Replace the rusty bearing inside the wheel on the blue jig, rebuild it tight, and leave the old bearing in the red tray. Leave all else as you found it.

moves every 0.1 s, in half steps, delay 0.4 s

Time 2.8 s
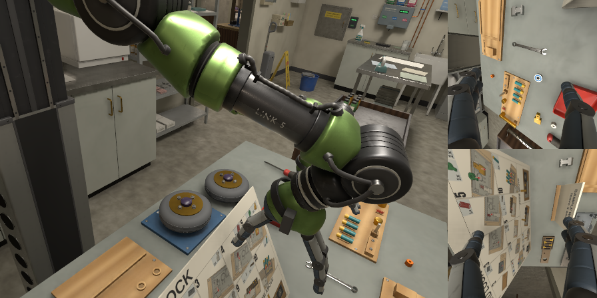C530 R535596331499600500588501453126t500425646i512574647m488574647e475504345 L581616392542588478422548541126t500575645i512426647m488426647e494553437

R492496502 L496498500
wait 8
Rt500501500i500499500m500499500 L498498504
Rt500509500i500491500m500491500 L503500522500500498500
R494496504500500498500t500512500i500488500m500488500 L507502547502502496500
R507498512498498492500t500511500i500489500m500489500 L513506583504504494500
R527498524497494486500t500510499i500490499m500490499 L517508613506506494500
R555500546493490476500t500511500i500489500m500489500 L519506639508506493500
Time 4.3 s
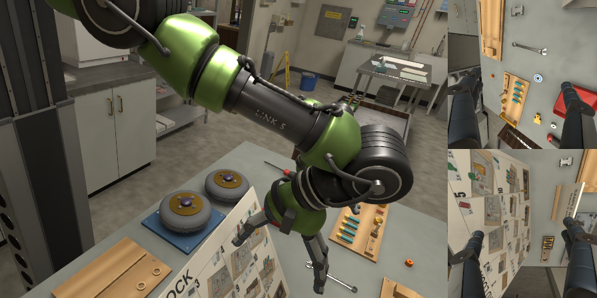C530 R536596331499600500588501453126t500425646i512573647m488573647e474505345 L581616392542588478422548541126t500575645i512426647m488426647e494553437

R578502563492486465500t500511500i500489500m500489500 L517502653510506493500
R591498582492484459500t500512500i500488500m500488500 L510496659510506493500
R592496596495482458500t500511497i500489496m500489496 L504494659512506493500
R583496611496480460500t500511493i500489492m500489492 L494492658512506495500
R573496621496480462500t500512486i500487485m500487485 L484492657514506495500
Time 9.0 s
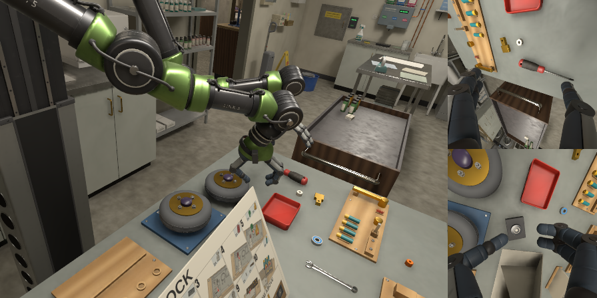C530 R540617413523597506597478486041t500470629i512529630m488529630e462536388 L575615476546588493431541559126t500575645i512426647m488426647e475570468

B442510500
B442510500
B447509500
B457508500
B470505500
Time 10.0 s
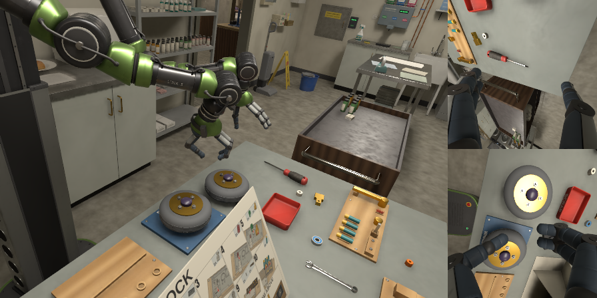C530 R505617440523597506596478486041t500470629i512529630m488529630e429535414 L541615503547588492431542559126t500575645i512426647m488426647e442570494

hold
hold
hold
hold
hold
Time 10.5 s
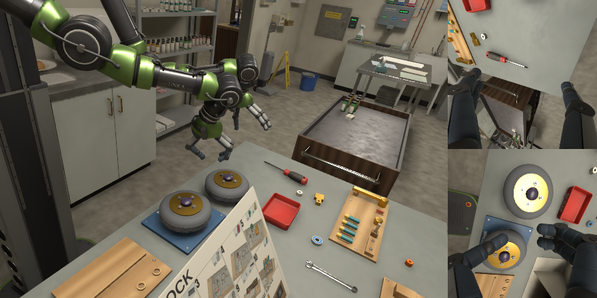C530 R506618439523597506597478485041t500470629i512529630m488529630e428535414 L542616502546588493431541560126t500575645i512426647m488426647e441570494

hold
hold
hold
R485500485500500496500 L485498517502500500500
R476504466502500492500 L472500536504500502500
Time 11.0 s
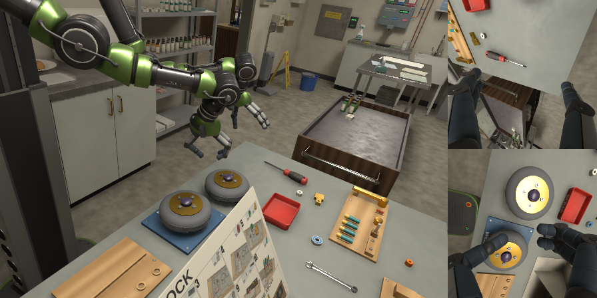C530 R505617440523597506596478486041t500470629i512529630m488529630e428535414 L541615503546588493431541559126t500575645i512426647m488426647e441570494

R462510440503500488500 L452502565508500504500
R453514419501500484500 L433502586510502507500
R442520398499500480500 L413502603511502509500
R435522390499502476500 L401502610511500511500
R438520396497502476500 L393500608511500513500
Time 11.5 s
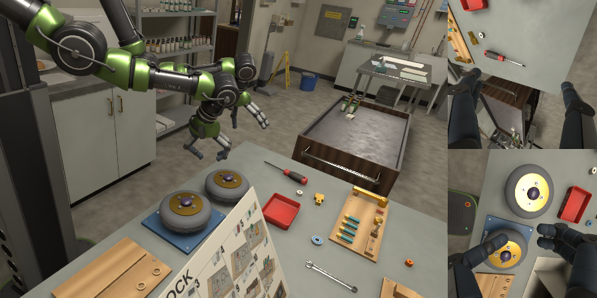C530 R504618438524597506596477485041t500470629i512529630m488529630e425541413 L539616505546589493431540560126t500575645i512426647m488426647e440570495

R447516411495502480500 L387500603511500515500
R462510432493502486500 L382498595511498517500
R473508450 L376496591511498519500
R484504473 L371494580509498519500
R491502487 L365492574509498521500
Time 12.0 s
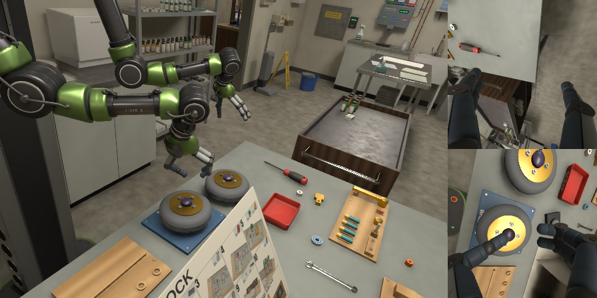C530 R494622418538592507592463485041t500470629i512529630m488529630e402563402 L522616526540592499429531563126t500575645i512426647m488426647e428574499

L362488564509496521500
L358484557507496522500
L361482545505494522500
L367482538503494520500
L390484525503496516500
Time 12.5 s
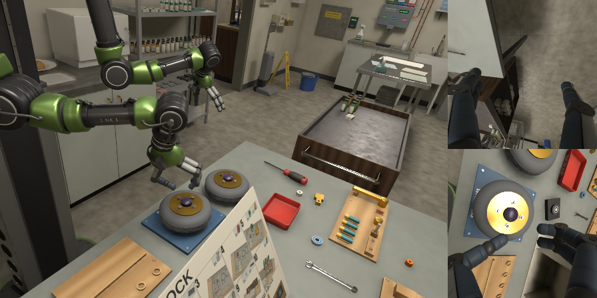C530 R488624408544590504589457485041t500470629i512529630m488529630e393568398 L495616545528596506426518564126t500575645i512426647m488426647e415577498

L417488515503498514500
L451492507
hold
L492498502500498502500
hold
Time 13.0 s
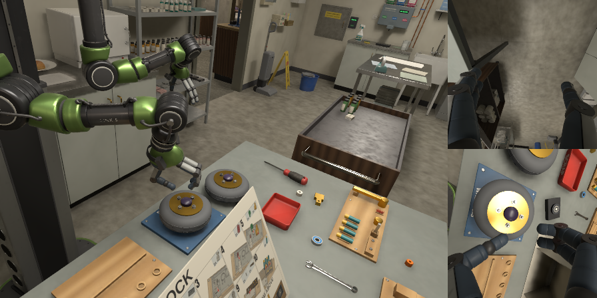C530 R488624408544590504589457485041t500470629i512529630m488529630e393568398 L467613555514599509422505562126t500575645i512426647m488426647e403578493

hold
hold
hold
hold
R494498498 L498500498
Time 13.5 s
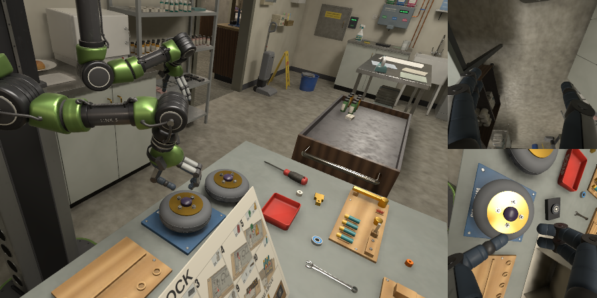C530 R488624408544590504589457485041t500470629i512529630m488529630e393568398 L461612557509599510421501561126t500575645i512426647m488426647e401577492

hold
hold
L498498498
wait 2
R496502502
R496506506500502500500
R497510510508518506500
R497512512515538513500
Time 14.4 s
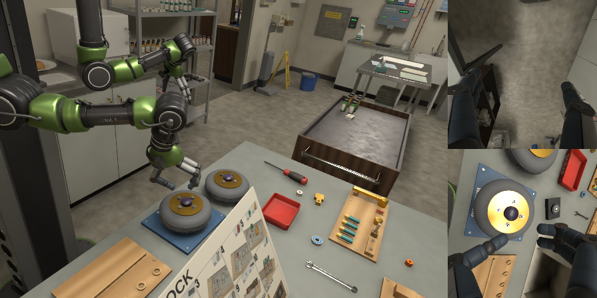C530 R488624407544590504589457485041t500470629i512529630m488529630e393568398 L461612556509599510421501561126t500575645i512426647m488426647e401577492

R499512510527568520500
R499512510532592526500
R499512510536608530500
R499510510534614532500
R500510508528616532500
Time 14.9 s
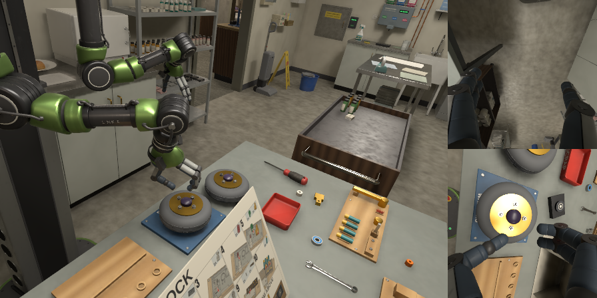C530 R488626409540592503588462471041t500470629i512529630m488529630e394568398 L461612556509599510421501561126t500575645i512426647m488426647e401577492

R498512508524616532500
R498514508518618531500
R498514508512616529500
R498514506508600525500
R498514504505578518500
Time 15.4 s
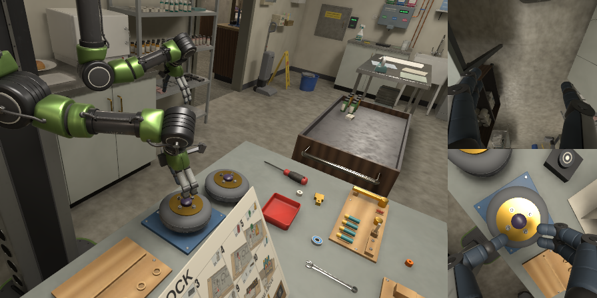C530 R488629411520598500543492410041t500470629i512529630m488529630e398565396 L461612556509599510421501561126t500575645i512426647m488426647e401577492

R498510502501548510500
R496504500
hold
hold
hold
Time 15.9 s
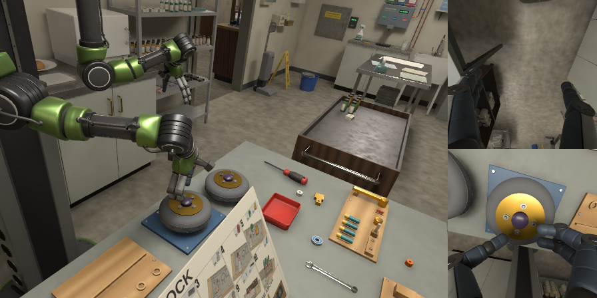C530 R488632413501600500471500404041t500470629i512529630m488529630e396566396 L461612556509599510421501561126t500575645i512426647m488426647e401577492

R500508500
R502520502
R502532502
R502538502500498500500
R500536500
R498528500
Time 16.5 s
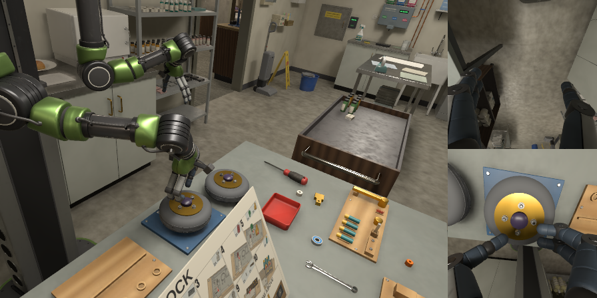C530 R488633413500600500465500406041t500470629i512529630m488529630e396567396 L461612556509599510421501561126t500575645i512426647m488426647e401577492

R496518500
R496512500
hold
hold
hold
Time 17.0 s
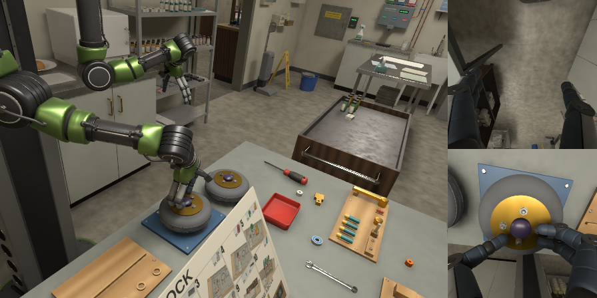C530 R489640413499600500466500406041t500470629i512529630m488529630e398565396 L461612556509599510421501561126t500575645i512426647m488426647e401577492

R498504498
R498506498
hold
R496502500t500499501i500500501
hold
hold
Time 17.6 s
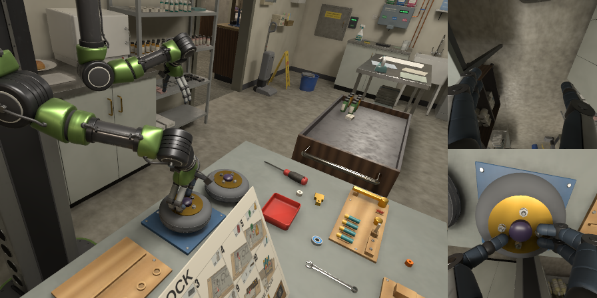C530 R489642413500600500466500406041t500470629i512529630m488529630e399565396 L461612556509599510421501561126t500575645i512426647m488426647e401577492

Rt500507500i500492500m500492500
R498502500502500500500t500511500i500488500m500488500
R498502500508500497500t500512500i500488500m500488500
R498502500514500493500t500501500i500498500m500497500
R496504496521500491500t500505496i500497497m500500498
R496504496525500492500t500515489i500489493m500495496
R494504494525500492500t500523482i500483490m500488493
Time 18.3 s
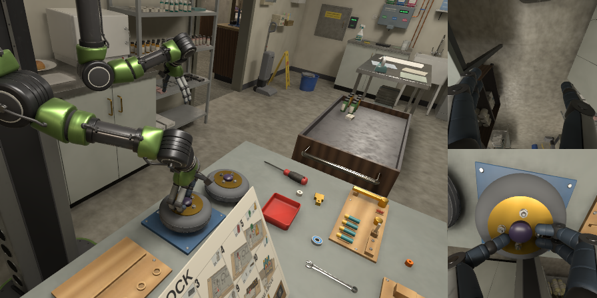C530 R489642413500600500466500406032t500475629i512524631m488525631e399565396 L461612556509599510421501561126t500575645i512426647m488426647e401577492

R494502494525500492500t500520485i500482490m500489495
R494502494525500492500t500521487i500479490m500490497
R496502494525500492500m500492498
Rt500521486m500494499
R496506496510502497500i500479491
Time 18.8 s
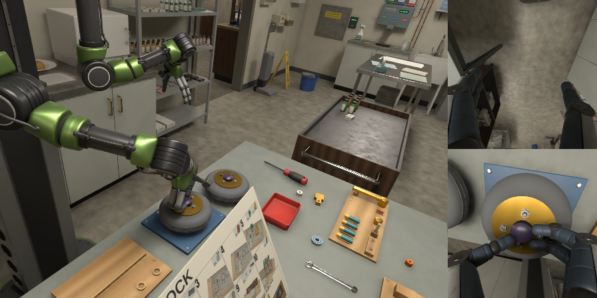C530 R489642414505599514467514407020t500481626i512522629m488515627e397566394 L461612556509599510421501561126t500575645i512426647m488426647e401577492

Rt500522485i500477490m500494499
Ri500478491m500492496
Ri500477490
Rt500521486i500476489
R498508494500500502500t500519488i500478491m500501501
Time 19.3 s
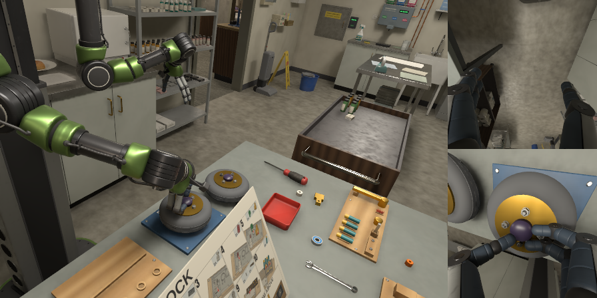C530 R489641414510596526468528409016t500482627i512522629m488509626e396566391 L461612556509599510421501561126t500575645i512426647m488426647e401577492

R496504494498500504500t500515491i500480492m500504503
R498498496492500503500t500513493i500483494m500506504 L498498498
R498490496488502505500t500512494i500484494m500505503
R498480498479502509500t500511495i500485495m500504502
R500468498473502510500t500510495i500486494m500503501
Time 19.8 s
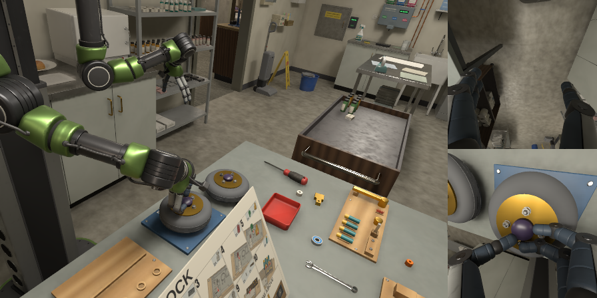C530 R489641414510596526468528410011t500484627i512523630m488502622e396567391 L461612557509599510421501561126t500575645i512426647m488426647e401577492

R500458500471500510500m500503501
R498452502471500510500t500508496
R498456504475500509500i500486494
hold
hold
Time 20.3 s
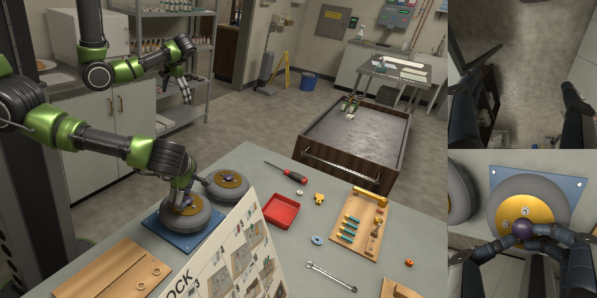C530 R489638413505599515466516407014t500484628i512523632m488508626e396567393 L461612556509599510421501561126t500575645i512426647m488426647e401578492

Ri500487494
Rm500501501
Rt500508496
R494498498
R485498487500504500500
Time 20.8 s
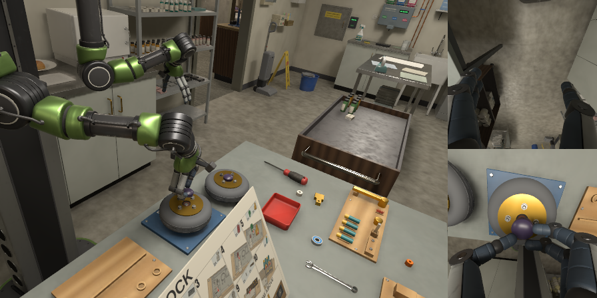C530 R489631413500600500466500406015t500484628i512523632m488510627e397566396 L461612556509599510421501561126t500575645i512426647m488426647e401577492

R470498472500508500500
R449498449500516500500
R428498429500520500500
R411498412500524500500
R402498402500524500500
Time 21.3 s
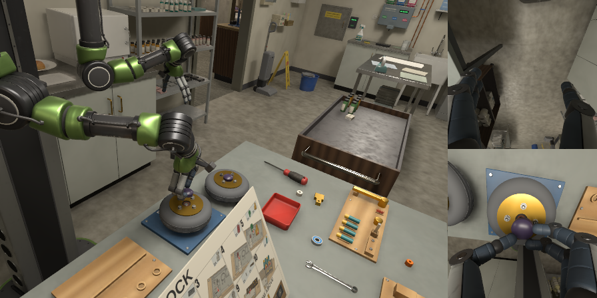C530 R488631413500600500465500406016t500483628i512523632m488511628e396566396 L461612556509599510421501561126t500575645i512426647m488426647e401577492

R398498396500524500500
R396498395500524500500
R396498395500524500500
R394498395498524502500
R394498393498524502500
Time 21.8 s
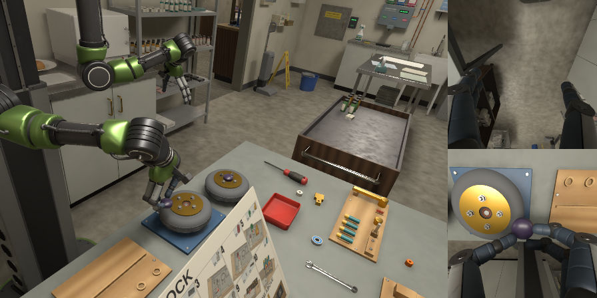C530 R474631398500600500452500412016t500483628i512523632m488511628e380573393 L461612556509599510421501561126t500575645i512426647m488426647e401577492

R394498393498524502500
R396500393498526500500
R398506397500526500500
R411536410498524500500
R430570430498524502500
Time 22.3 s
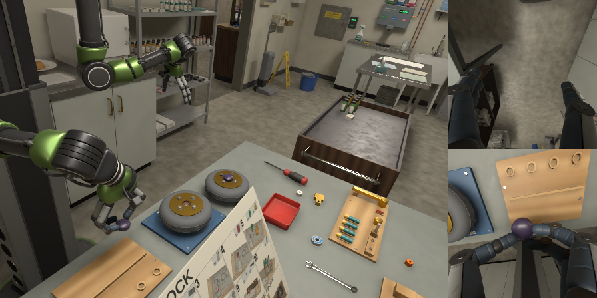C530 R452631375500600501437501422016t500483628i512523632m488511628e360577393 L461612556509599510421501561126t500575645i512426647m488426647e401577492

R457598455498524502500
R479606479500524502500
R492592494500520500500
R496572500498516500500
R498548500
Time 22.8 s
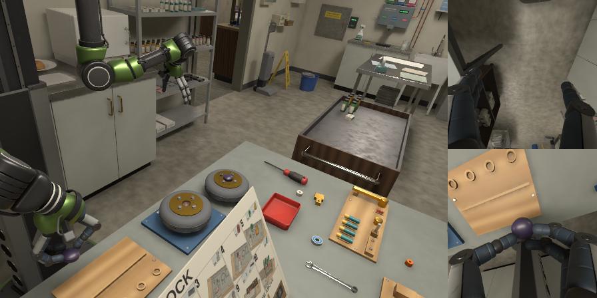C530 R432636355501600501424501435016t500483628i512523632m488511628e351578397 L461612556509599510421501561126t500575645i512426647m488426647e401577492

R498532500
R498520500
R498514500
hold
hold
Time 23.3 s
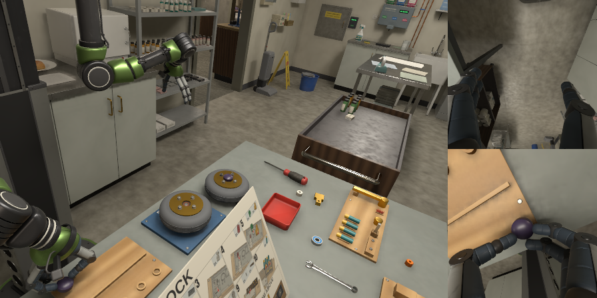C530 R430654352500600500416500446016t500483628i512523632m488511628e351578397 L461612556509599510421501561126t500575645i512426647m488426647e401577492

hold
hold
Rt500504498i500493498
Rt500500501i500499500
Rt500498500i500501500m500502500
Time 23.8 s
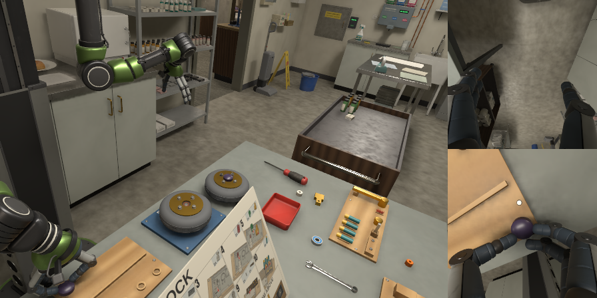C530 R430657352500600500416500446016t500484628i512523632m488511628e351577396 L461612556509599510421501561126t500575645i512426647m488426647e401577492

Rt500497500i500503500m500503500
Rt500495500i500504500m500505500
Rt500490501i500507499m500512501
Rt500486502m500514502
Rt500487502i500502499m500512502
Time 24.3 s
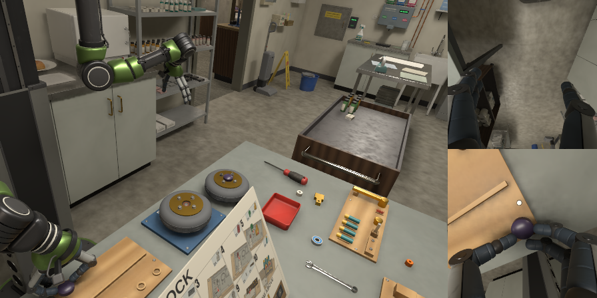C530 R430657352500600500416500446017t500483627i512524632m488512628e351578396 L461612556509599510421501561126t500575645i512426647m488426647e401577492

Rt500494501
Rt500500501m500504501
Rt500502500
hold
hold
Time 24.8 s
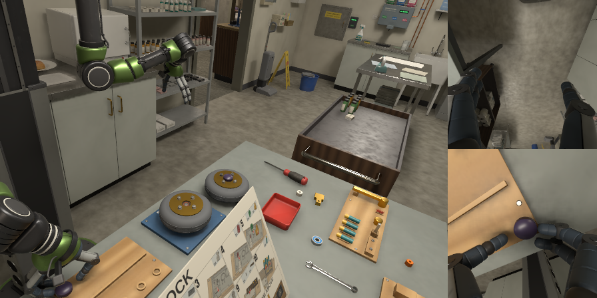C530 R430657352500600500416500446043t500468629i512530631m488526630e351578396 L461612556509599510421501561126t500575645i512426647m488426647e401578492

hold
hold
R498500502
R500500502
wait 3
R498480500t500504500i500495499m500496500
R498460500t500512500i500488499m500488500
R498428502500498500500t500509500i500491500m500492500
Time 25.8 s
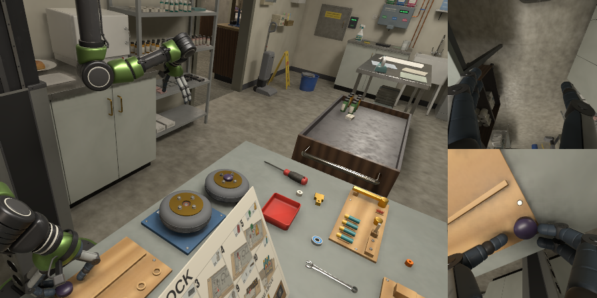C530 R430657352500600500416500446042t500470629i512530631m488529630e352578396 L461612556509599510421501561126t500575645i512426647m488426647e401577492

R500404506500496500500t500503499i500498499m500498499
R517392523500494500500t500502500i500498500m500498500
R535398546500494500500t500502500
R559428576502494500500t500507498i500495499m500495499
R578462599502494500500t500502500i500497500m500498500
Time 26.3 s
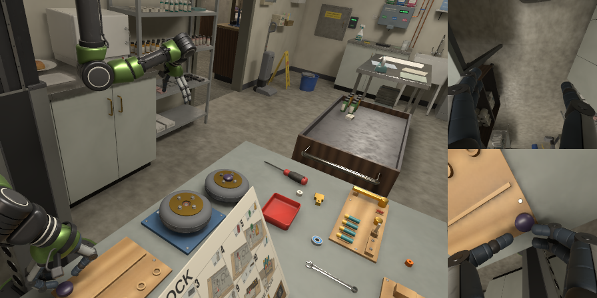C530 R430650352500600500416500446025t500479629i512521631m488521630e350578397 L461612556509599510421501561126t500575645i512426647m488426647e401577492

R589486612502494500500t500502500m500498500
R591496616500494500500t500504498i500496499m500496499
R593498614500494498500t500501500i500499500m500499500
R591500616502494498500t500499501i500500501m500500501
R593500616502494498500i500501501
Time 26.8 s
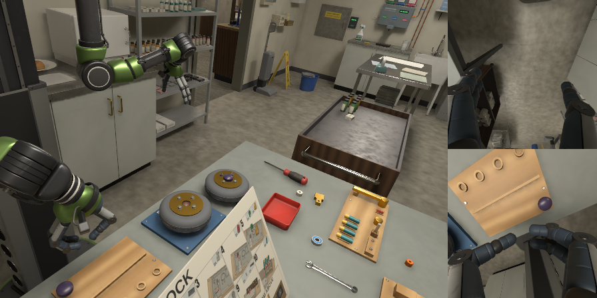C530 R441633366500600500418500442018t500482628i512518630m488518630e350577397 L461612556509599510421501561126t500575645i512426647m488426647e401577492

R593500616
R593500616500496498500
R591500614500494498500
R582500603502494498500
R571500591502494498500
